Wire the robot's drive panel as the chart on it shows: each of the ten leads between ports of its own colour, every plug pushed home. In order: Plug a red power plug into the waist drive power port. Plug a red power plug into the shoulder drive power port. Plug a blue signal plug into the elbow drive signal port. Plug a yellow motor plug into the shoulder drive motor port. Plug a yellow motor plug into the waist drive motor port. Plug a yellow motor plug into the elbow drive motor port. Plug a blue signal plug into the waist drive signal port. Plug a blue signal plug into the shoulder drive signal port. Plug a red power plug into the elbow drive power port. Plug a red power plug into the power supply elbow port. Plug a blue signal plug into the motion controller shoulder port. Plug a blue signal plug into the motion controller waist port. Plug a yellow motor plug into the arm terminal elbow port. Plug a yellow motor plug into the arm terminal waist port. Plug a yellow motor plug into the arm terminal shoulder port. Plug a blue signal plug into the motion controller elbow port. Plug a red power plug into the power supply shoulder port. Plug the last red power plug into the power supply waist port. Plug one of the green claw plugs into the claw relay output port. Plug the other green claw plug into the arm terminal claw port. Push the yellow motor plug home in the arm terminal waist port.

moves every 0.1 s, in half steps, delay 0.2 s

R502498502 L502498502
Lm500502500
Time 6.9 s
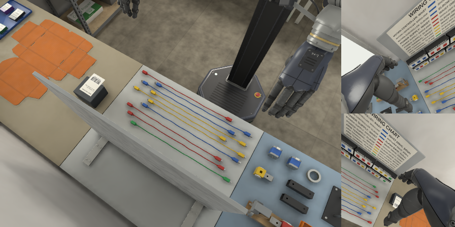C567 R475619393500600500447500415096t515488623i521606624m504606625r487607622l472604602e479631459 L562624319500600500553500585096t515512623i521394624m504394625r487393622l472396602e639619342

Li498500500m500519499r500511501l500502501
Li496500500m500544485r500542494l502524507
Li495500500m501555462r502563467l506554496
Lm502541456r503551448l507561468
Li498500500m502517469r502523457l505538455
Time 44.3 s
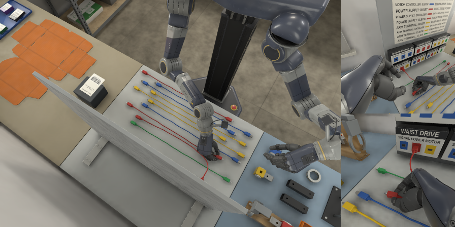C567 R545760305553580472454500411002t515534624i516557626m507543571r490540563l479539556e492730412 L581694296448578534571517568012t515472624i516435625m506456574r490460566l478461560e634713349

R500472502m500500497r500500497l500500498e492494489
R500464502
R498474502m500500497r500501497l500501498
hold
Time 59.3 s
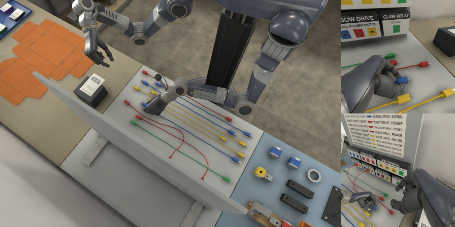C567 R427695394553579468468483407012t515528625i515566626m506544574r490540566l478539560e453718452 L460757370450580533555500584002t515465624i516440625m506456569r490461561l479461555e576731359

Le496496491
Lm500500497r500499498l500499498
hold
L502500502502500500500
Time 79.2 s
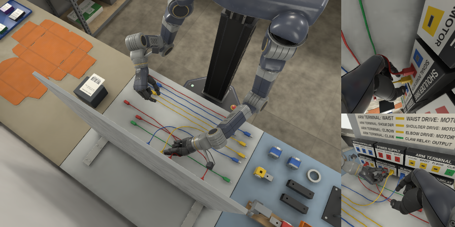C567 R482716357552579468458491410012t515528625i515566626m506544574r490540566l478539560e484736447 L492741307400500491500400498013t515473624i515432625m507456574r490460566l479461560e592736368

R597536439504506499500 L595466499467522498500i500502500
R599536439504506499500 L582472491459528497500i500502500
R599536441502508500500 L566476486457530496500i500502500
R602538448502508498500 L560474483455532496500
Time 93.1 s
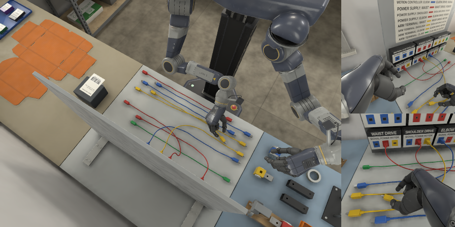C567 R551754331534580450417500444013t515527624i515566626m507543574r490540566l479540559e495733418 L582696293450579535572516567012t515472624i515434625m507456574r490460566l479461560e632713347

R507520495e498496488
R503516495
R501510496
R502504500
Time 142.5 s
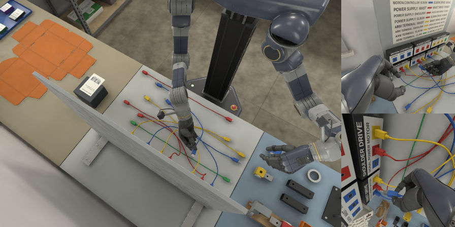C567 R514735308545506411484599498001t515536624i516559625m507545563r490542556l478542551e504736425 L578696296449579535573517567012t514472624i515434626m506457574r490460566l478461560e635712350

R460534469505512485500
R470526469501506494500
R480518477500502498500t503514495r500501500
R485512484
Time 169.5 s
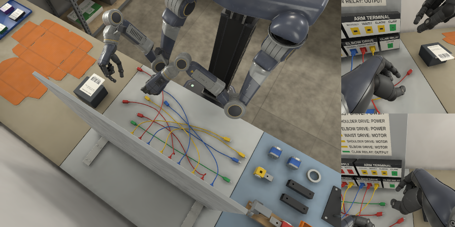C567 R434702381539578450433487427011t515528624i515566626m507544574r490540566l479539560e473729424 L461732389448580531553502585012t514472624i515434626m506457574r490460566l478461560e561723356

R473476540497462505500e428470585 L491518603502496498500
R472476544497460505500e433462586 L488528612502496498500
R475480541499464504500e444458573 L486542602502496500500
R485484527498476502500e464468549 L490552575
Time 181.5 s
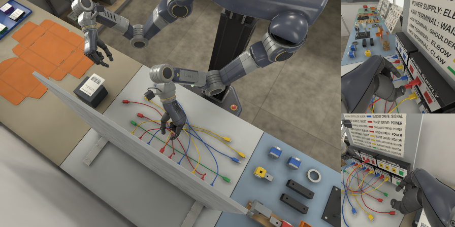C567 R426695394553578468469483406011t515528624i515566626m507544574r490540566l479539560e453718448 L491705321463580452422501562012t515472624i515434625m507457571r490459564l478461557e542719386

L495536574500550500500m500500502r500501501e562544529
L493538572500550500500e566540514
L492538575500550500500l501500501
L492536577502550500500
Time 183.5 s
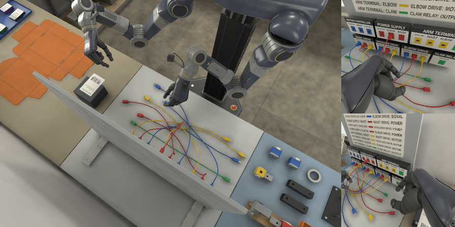C567 R426695394553579468469483406011t515528624i515566626m507544574r490540566l479539560e453718448 L487721360440580496494501600012t515472625i515434625m507457574r490460566l479461560e572735380

Le494490456
Le494488454
Le493486452
Le492482449
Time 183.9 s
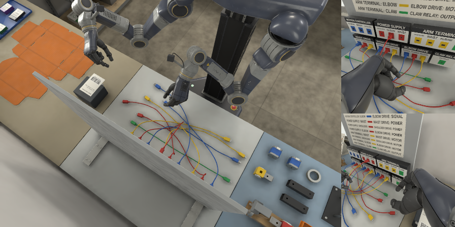C567 R426695394553579468469483406011t515528624i515566626m507544574r490540566l479539560e453718448 L487721360440580496494501600012t515472625i515434625m507457574r490460566l479461560e571733371

Le492478445
Le489474443
Le487470441
Le487464439
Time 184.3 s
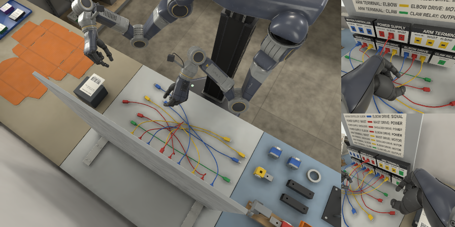C567 R426695394553579468469483406011t515528624i515566626m507544574r490540566l479539560e453718448 L487721360440580496494501600012t515472625i515434625m507457574r490460566l479461560e569729359

Le487458439
Le485452442
Le483448442
Le485452452
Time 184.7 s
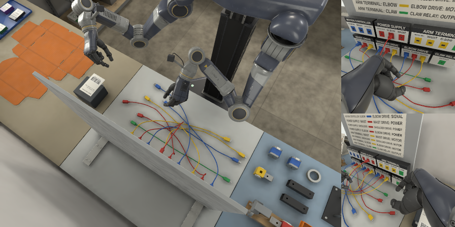C567 R426695394553579468469483406011t515528624i515566626m507544574r490540566l479539560e453718448 L487721360440580496494501600012t515472625i515434625m507457574r490460566l479461560e566720346

hold
hold
hold
L498516533500522500500
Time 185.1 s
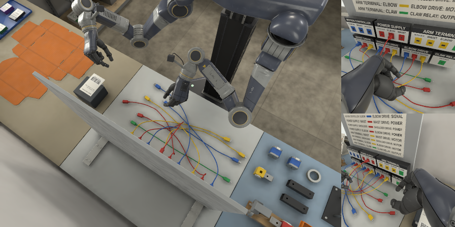C567 R426695394553578468469483406011t515528624i515566626m507544574r490540566l479539560e453718448 L487721360440580496494501600012t515472625i515434625m507457574r490460566l479461560e564713340

L492532565502544500500e526508495
L492536575502550500500e527506491
L492538575500550500500e527504491
L490540575500552502500e525502491
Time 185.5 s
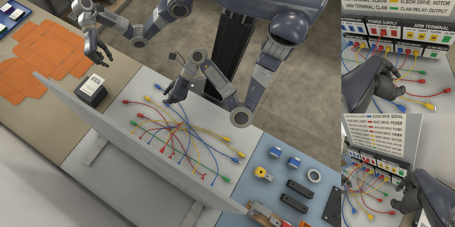C567 R426695394553579468469483406011t515528624i515566626m507544574r490540566l479539560e453718448 L485726369441580509515500599012t515472625i515434625m507457574r490460566l479461560e568715339

L490542575502550502500e521500490
L488554567502544500500e515500493
L488564557500536500500e512502498
L493562538500524502500e511506502
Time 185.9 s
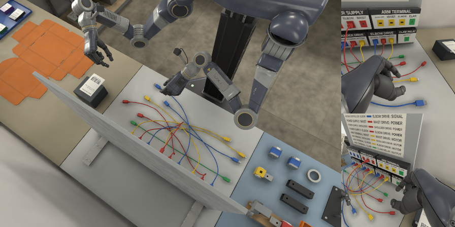C567 R426695394553579468469483406011t515528624i515566626m507544574r490540566l479539560e453718448 L483735387448580530551500586012t515472625i515434625m507457574r490460566l479461560e572715337

L495550519500512502500
L499528506500504500500
L500508502
hold
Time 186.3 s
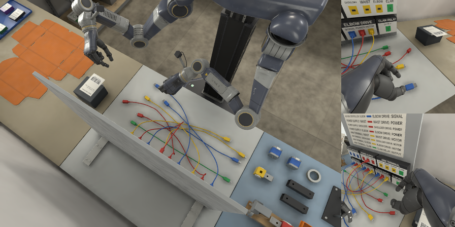C567 R426695394553578468469483406011t515528624i515566626m507544574r490540566l479539560e453718448 L481748394454580538563500577012t515472625i515434625m507457574r490460566l479461560e574717338

hold
L497516505
L490532510
L488536512
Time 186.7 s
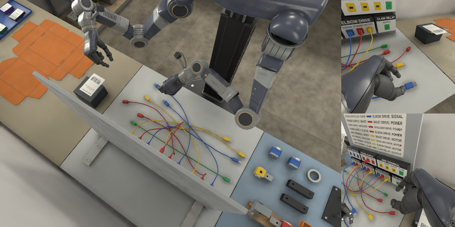C567 R426695394553579468469483406011t515528624i515566626m507544574r490540566l479539560e453718448 L480749394454580538563500577012t515472625i515434625m507457574r490460566l479461560e574717339

L490532510e492506512
L492526510e491502508
L495520507
L497514505
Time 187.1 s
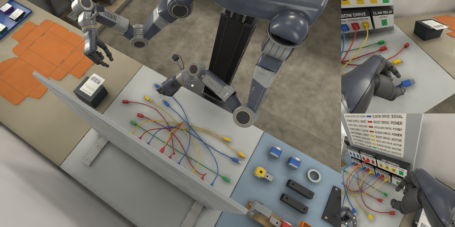C567 R426695394553579468469483406011t515528624i515566626m507544574r490540566l479539560e453718448 L477756397454580538564500577012t515472625i515434625m507457574r490460566l479461560e572719342

L497510505
hold
hold
Lt501495500i500503500
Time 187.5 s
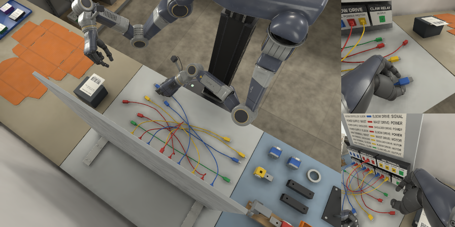C567 R426695394553579468469483406011t515528624i515566626m507544574r490540566l479539560e453718448 L476760398454580538563500577012t515472625i515434625m507457574r490460566l479461560e572720343

Lt500494500i500504500
Lt500494500i500504500
L502500500t500494500i500505500
Lt500499499i500503500
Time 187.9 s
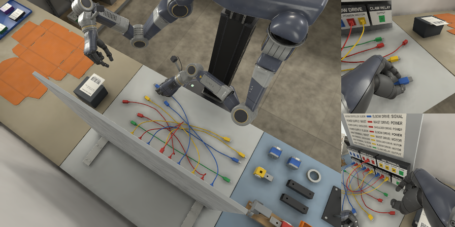C567 R426695394553579468469483406011t515528624i515566626m507544574r490540566l479539560e453718448 L476760398454580538563500577005t515467625i516438625m507457574r490460566l479461560e572720343

Lt501493498i501506498l500500499
Lt501487495i502512496m500500497r500500497l500500497
Lt502481494i503516494
L502498502m500500497r500500497l501500497
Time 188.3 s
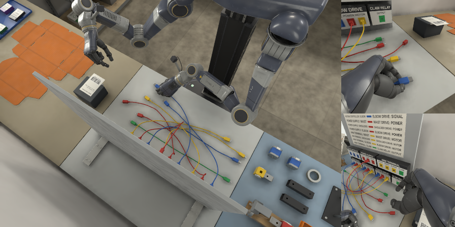C567 R426695394553579468469483406011t515528624i515566626m507544574r490540566l479539560e453718448 L476760398454580538563500577003t515466624i516439625m507456572r490460564l479460558e572720343

L502492502m500500497r500500497l501499498
L502486502i502516494m500500497l501499498
L502474500m500500497r500500497l500500498
L502464500e490490492
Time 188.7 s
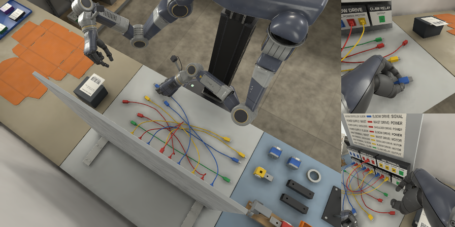C567 R426695394553579468469483406011t515528624i515566626m507544574r490540566l479539560e453718448 L476758398454580538563500577002t515465624i516439625m507456569r491460561l479460555e571720343

L502474502m500500497r500500497l500500498e492490491
hold
L502498502
Lt501483494m500500497r499499499l500499498
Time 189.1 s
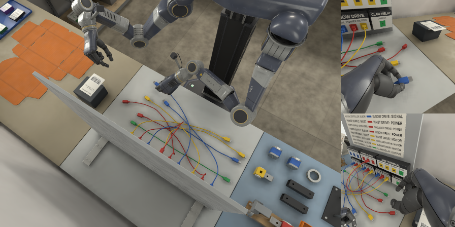C567 R426695394553579468469483406011t515528624i515566626m507544574r490540566l479539560e453718448 L476753398454580538563500577002t515465624i515439625m507456566r491460558l479460553e570718342

L504492497500498502500
L507466482500490502500
L512438465500480500500m500499499r500498499l500499499e497494492
L519428438500470500500e501490486
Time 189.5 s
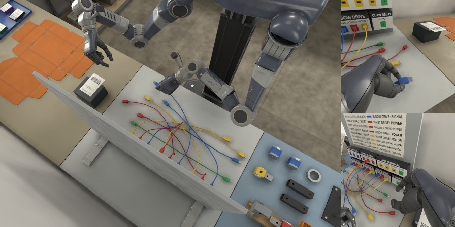C567 R426695394553578468469483406011t515528624i515566626m507544574r490540566l479539560e453718448 L476750396452580537561500579002t515465624i515439625m507456563r490459557l478459551e571718342

L524430412500462500500e513492483
L528436399500460500500e517492485
L529438395500458498500e513490483
L529440395500458498500e507488484
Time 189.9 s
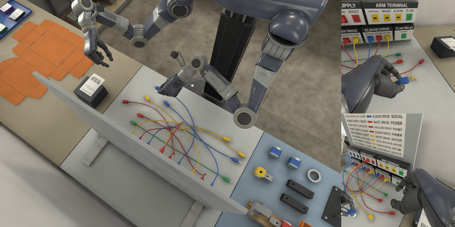C567 R426695394553578468469483406011t515528624i515566626m507544574r490540566l479539560e453718448 L481735378444580523538500592002t515465624i515439625m507455563r490458556l478458551e573717339

L527442395498458500500e505486485
L527442395498456500500e501482482
L529442395498456500500e497478482
L536450396498454500500e497480482
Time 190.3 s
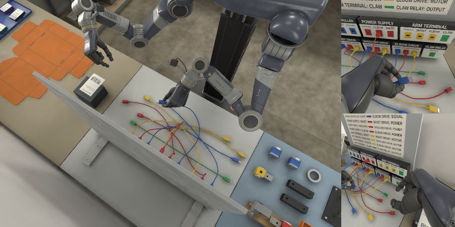C567 R426695394553578468469483406011t515528624i515566626m507544574r490540566l479539560e453718448 L487722354440580504507500600002t515465624i515439625m507455563r490458556l478458551e575713335

L543462403500452498500e499484486
L541478427500460498500e502492491
L534492451498470500500e506490491
L530498464498474502500e508448458
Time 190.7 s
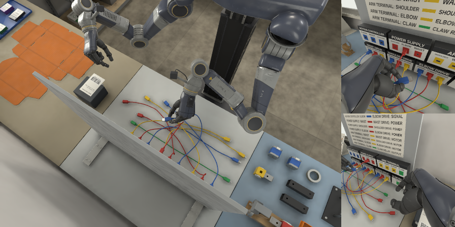C567 R426695394553579468469483406011t515528624i515566626m507544574r490540566l479539560e453718448 L495714333443580484474500596002t515465624i515439625m507455563r490458556l478458551e575710332

L532500462500472500500e510382421
L547504445500462498500e512350422
L562504429500452498500e516362446
L568504426500448500500e518394468
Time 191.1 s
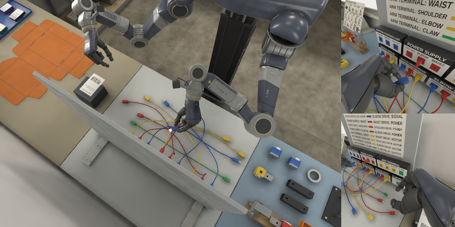C567 R426695394553578468469483406011t515528624i515566626m507544574r490540566l479539560e453718448 L503714322448580470452501587002t515465624i515439625m507455563r490458556l478458551e577689319

L561504426500448500500e517428483
L545508423500454500500e511468494
L526512422502462500500e506494499
L508512433502476498500
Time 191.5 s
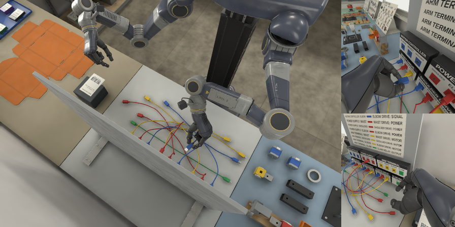C567 R426695394553579468469483406011t515528624i515566626m507544574r490540566l479539560e453718448 L516716304463580452422501563002t515465624i515439625m507455563r490458556l478458551e581672314

L493510450500490498500
L488506468
L490504479
L494502491
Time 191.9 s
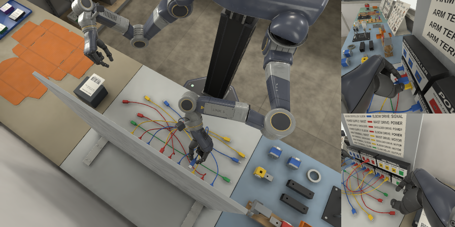C567 R426695394553579468469483406011t515528624i515566626m507544574r490540566l479539560e453718448 L515718292470580449416502553002t515465624i515439625m507455563r490458556l478458551e581673314

L500500498
hold
hold
L502498500500498500500
L502498498502498500500
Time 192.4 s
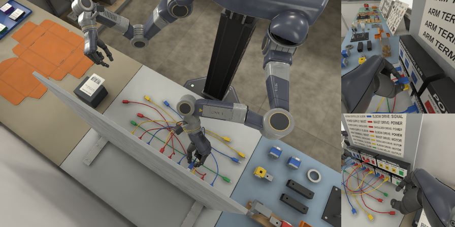C567 R426695394553579468469483406011t515528624i515566626m507544574r490540566l479539560e453718448 L514719291469580449416502554002t515465624i515439625m507455563r490458556l478458551e580673314

L502498498504498499500
L504496497
L502496498502498500500
L501496496504498499500
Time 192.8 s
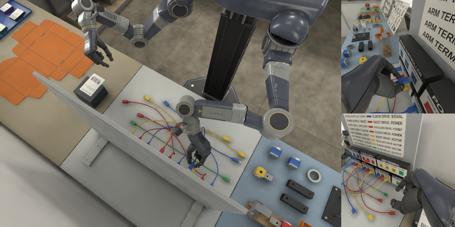C567 R426695394553579468469483406011t515528624i515566626m507544574r490540566l479539560e453718448 L514719290471581450415502552002t515465624i515439625m507455563r490458556l478458551e580673314

L501498496e500490498
L501500496
L499500496
L497498496
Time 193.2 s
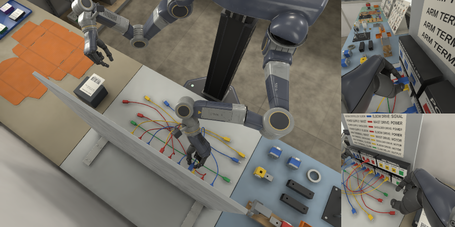C567 R426695394553579468469483406011t515528624i515566626m507544574r490540566l479539560e453719448 L514718289471582451414501552002t514465624i515439625m507455563r490458556l478458551e580672314

Lt504484494r500499499
hold
hold
hold
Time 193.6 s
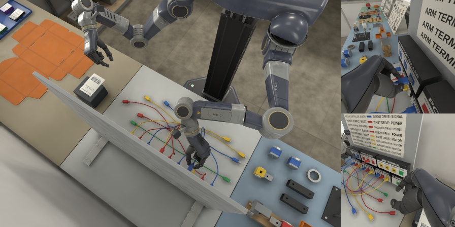C567 R426695394553579468469483406011t515528624i515566626m507544574r490540566l479539560e453719448 L514718289471582451414501552003t515465624i515439625m507455563r490457556l478458551e579672314

hold
L498498498t504475490i505525489m500500501r500500501l500500501
L495498495t505468485i506531484
L493498493t505467484i506532483
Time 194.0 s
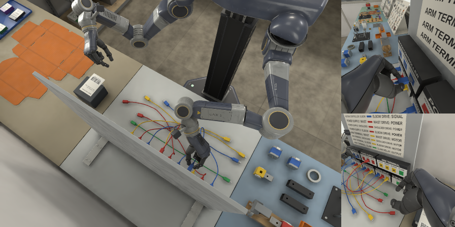C567 R426695394553579468469483406011t515528624i515566626m507544574r490540566l479539560e453719448 L513718289472582451414501552002t515464624i516440625m507455563r490457556l478458551e579672314

L492500491i507532483r499500499
L493500493m500500499
L491500494
L491500494
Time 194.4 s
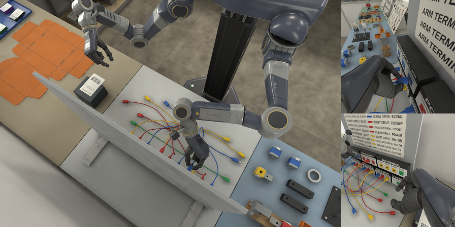C567 R426695394553579468469483406011t515528624i515566626m507544574r490540566l479539560e453719448 L512718288472583451414501551001t514464624i516440625m507455563r490457556l478458551e578672315

L493500493
hold
hold
L490500492
L488500490
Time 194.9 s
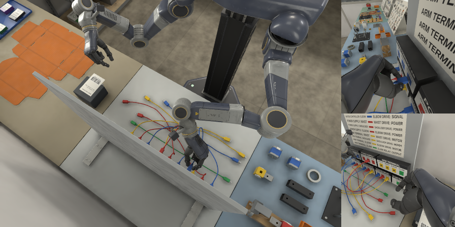C567 R426695394553579468469483406011t515528624i515566626m507544574r490540566l479539560e453719448 L512718288472583451414501551001t514463623i515439625m507455562r489457556l478458551e577672315

L486502488t507469485
L485502484
L483500485t507469484
L484500489
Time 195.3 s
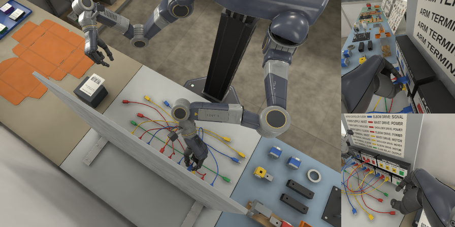C567 R427695394553579468469483406011t515528624i515566626m507544574r490540566l479539560e453719448 L511718287472583451414501551001t513462623i515438625m507455562r489457556l478458551e576672315

hold
hold
hold
L497500494
L504500497t506477491i505527489
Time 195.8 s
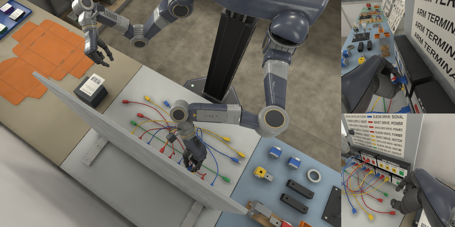C567 R427695394553579468469483406011t515528624i515566626m507544574r490540566l479539560e453719448 L510718286473583451414501551000t510461622i515437625m507455562r489457556l478458551e575672315

L506500497t502492497i502510497
L508500497t499500500i500499500
Lt500501499i500497500
L506500499t500502499i500496500
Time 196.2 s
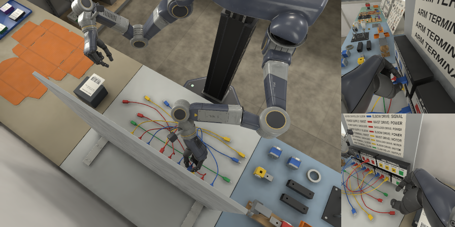C567 R426695394553578468469483407011t515528624i515566626m507544574r490540566l479539560e453719448 L511718286471582451414501552002t510463623i515437625m507455562r489457556l478458551e577672315

L506498501t501502499i500496500
L507492505i500499500
L513478516e508484497
L520464529t500499500
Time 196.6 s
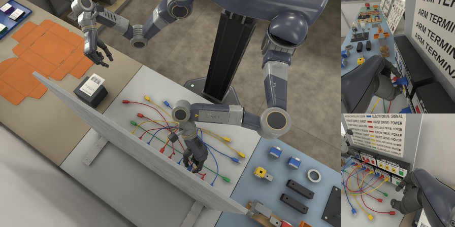C567 R426695394553579468469483406011t515528624i515566626m507544574r490540566l479539560e453719448 L511718286471582451414501552008t510467622i515432625m507455562r489457556l478458551e578672315

L527444546500502500500t500501500m500500501r500500501l500500501e517470495
Re504496501 L530434562500508500500t502504501i500501500m500501506r500502504l501502503e517438495
L518456576500524500500t503505502m499500507r500501503l501503505e518442497
L502488585500540500500t504504502m499500506r500502506l500501504e518476497
